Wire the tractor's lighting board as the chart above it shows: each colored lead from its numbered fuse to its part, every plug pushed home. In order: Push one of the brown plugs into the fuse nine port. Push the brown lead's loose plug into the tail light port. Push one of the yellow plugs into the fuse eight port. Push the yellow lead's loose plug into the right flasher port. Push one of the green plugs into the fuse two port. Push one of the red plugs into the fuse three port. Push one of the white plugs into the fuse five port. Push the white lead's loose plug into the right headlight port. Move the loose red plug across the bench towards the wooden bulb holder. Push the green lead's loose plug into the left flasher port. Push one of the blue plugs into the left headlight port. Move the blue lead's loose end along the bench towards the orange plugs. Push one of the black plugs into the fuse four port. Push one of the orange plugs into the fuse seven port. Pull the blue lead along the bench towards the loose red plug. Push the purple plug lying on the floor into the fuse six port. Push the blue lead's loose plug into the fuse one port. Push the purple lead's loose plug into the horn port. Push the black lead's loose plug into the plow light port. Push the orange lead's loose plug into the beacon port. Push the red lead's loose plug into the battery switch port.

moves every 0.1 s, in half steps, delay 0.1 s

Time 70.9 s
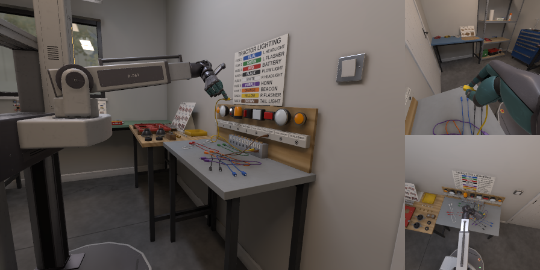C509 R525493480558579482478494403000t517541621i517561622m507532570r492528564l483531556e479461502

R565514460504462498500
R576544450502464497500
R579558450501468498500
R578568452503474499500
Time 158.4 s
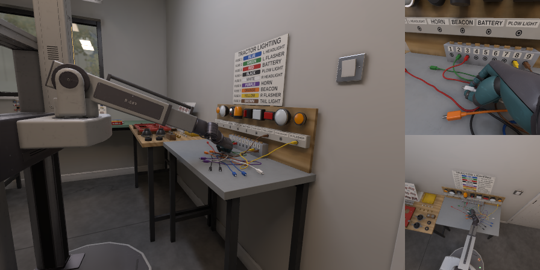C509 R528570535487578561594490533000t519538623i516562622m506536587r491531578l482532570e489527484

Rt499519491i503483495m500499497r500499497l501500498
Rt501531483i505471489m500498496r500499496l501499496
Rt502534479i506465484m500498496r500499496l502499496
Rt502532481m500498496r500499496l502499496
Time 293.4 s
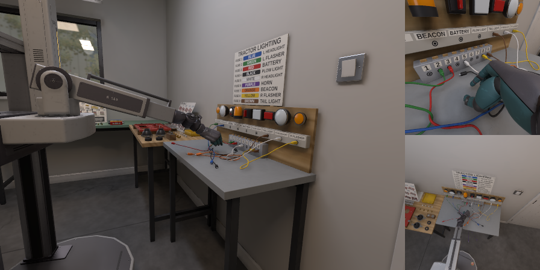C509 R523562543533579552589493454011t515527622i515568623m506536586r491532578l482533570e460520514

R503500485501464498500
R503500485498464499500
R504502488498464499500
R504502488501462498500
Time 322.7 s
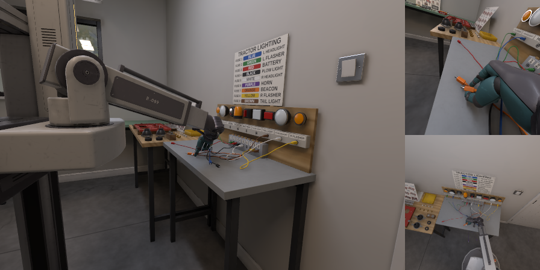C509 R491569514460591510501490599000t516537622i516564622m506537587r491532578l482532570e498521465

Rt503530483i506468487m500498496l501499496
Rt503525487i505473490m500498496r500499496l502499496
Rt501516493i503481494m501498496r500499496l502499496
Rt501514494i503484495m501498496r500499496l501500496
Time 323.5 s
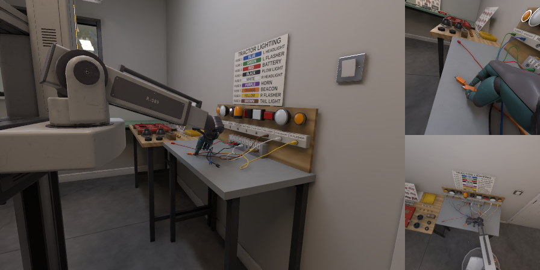C509 R492568514460591510501490599000t517540621i517562622m507533578r492529570l484530560e498519465

R523452506502512501500i502484496m500499496r500499496
R533442508503522502500m500499496r500500496l500500498
R542440512505532503500m500499496r500500496
R546444515505538503500t501515494i502483495m500500496
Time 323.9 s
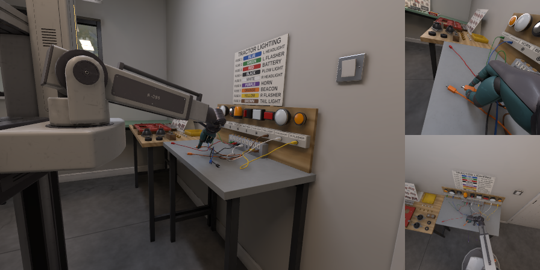C509 R498557516461590517516488598000t516540621i517562622m507532573r492529566l484531557e499511463

R546450515505538503500t501518492i502481494r500500497
R544456514506538502500t502520491i503478493
R542460512506540502500t502522489i504476492
R541464511506540502500t503525487i505473490
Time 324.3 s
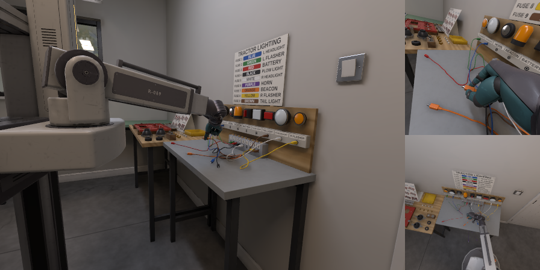C509 R506548520465589529539486591000t516540621i516561622m507532571r492528564l483531556e499505462

R539468510506538502500t503526486i504472489m500500499
R538472509506538502500i505473490
R536476508505540503500t503525487
R533478508505540503500t502524488i504474491
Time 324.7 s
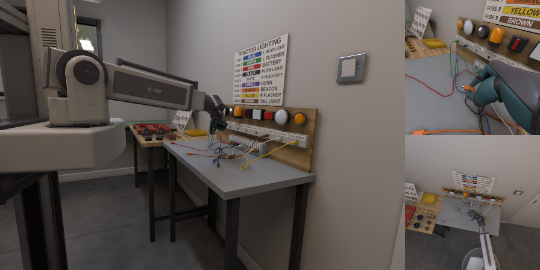C509 R514541523473587541564484575000t516540621i516561622m507533570r492528564l483531556e496501462

R531480507506538502500
R530484506506538502500t502523488i504476491
R528488505506538502500t502522489i501478492
R527490504504538501500t503520490i501480493
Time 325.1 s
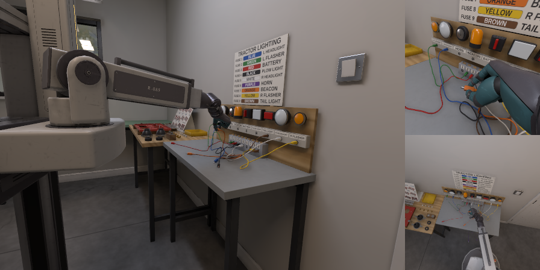C509 R522537525485584552584483551000t516540621i517561622m507533570r492528564l483531556e491498465

R527494504503538502500t503521490i503478493
R524496504505536503500t503523488i504476491
R522498503505536503500t503524488i504474491
R522502500503536502500t503523488i504475491
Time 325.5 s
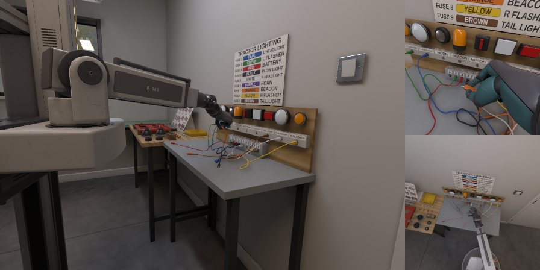C509 R527536526496583556594484529000t516540621i516562622m507533570r492528564l483531556e488498468

R522504500503536502500
R522506500503536502500t502523489i504477492
R522508500503538502500t501522489i504478492
R523510499504538501500t501521490i503479493
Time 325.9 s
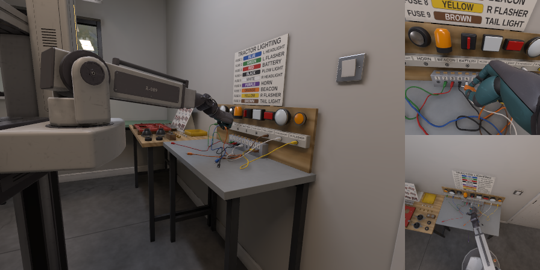C509 R532536527510581558599486503000t517540621i518561622m507533570r492528564l483531556e485499473

R521514498504538501500
R522516496503540502500t502523488i501476491
R522518496505540503500
R522520496505540503500
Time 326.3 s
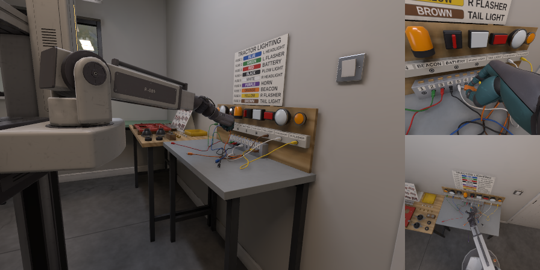C509 R537539526525579556596488475000t516541621i522561623m507533570r492528564l483531556e483501481

R522524496503538502500t505523488i496475490
R522526496502538504500t510522489i495475489
R523528494504540505500t513521490
R523530494505540503500t515522489i501476490
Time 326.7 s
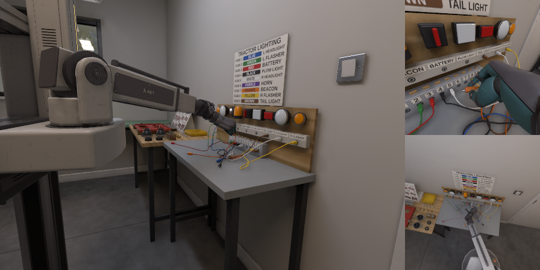C509 R542544526538578549585491448000t508542620i518560622m507533570r492528564l483531556e484505490

R525532495503538502500i502478492
R527536497505538503500t512517493i502486496
R529538496505538503500t507520490i502482494
R529540496504538505500t504517492
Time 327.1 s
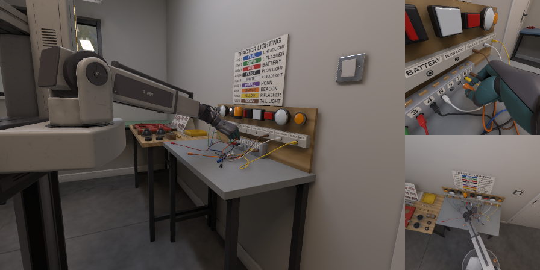C509 R548552524551577539565496424000t520541621i517563622m507533570r492528564l483531556e490512503

R531540497502536504500t501515493i501483495
R533538498503532502500t500520490i504478493
R533532501503526502500t499514494i503484496
R529526503502518501500t499514494
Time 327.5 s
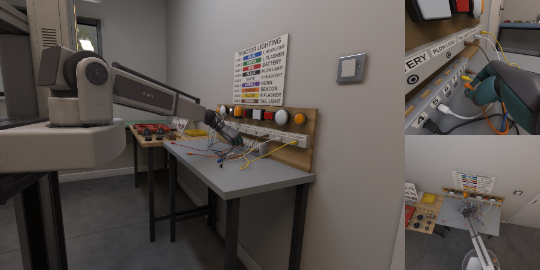C509 R555560524557577528545499411000t520541621i517563622m507533570r492528564l483531556e498518513

R522518503i501483495
R515510503t499514494i501486496
Rt499513494i501487496
Rt500512495i502487497
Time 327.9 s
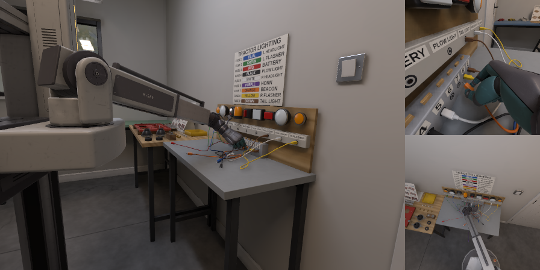C509 R558563525558577526542499409000t519541621i516562622m507533570r492528564l483531556e502521515

R501500498502500501500t500514494i502485496
Ri503483496
hold
R503504499i502485496
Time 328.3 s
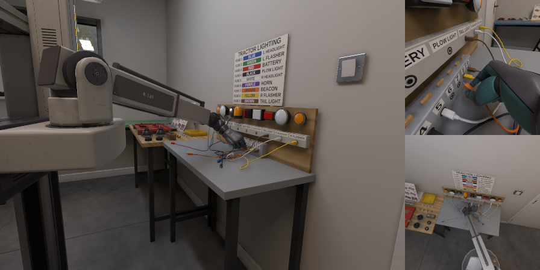C509 R558563525557577526542500409000t518540622i516561622m507533570r492528564l483531556e502521515

R506512499t500514494i501487497
R507518500t500513494i501489497
R509520501t500513495i501490498
R507516500t500512495
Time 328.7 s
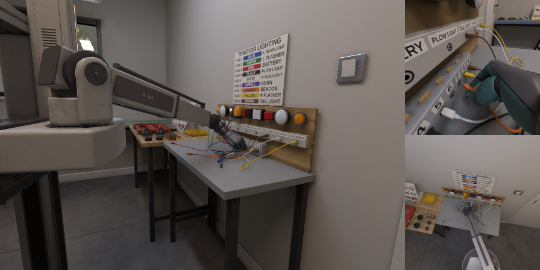C509 R559566525558577526542500409000t517539622i516561622m507533570r492528564l483531556e503524516

Ri501491498
hold
hold
R506498499
